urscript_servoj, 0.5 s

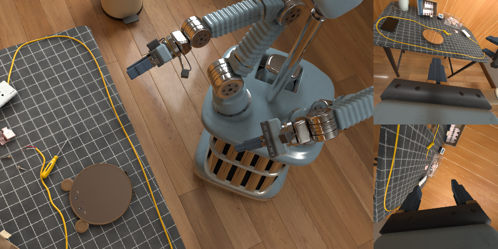R joints 52 -51 12 130 11 15 38, 307 -459 194, 73 -61 -30, 55 28 78, 75. L joints 21 -1 62 105 17 30 156, 422 -87 211, 45 -78 -44, -80 -56 18, 0. Torso joints 248. Camera 880 -162 1236, -41 -8 -91, -35 93 8
servoj([0.9128, -0.8944, 0.2075, 2.2692, 0.1954, 0.2534, 0.6620]) # right
rq_move(52) # right
servoj([0.3641, -0.0101, 1.0850, 1.8254, 0.2986, 0.5270, 2.7260]) # left
rq_move(255) # left
set_torso([0.248])

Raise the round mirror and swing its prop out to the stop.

servoj([0.8371, -0.7464, 0.2152, 2.3393, -0.0902, -0.1347, 0.3580]) # right
servoj([-0.3858, 0.1661, 0.4261, 1.7382, -0.0346, 0.4062, 3.0334]) # left
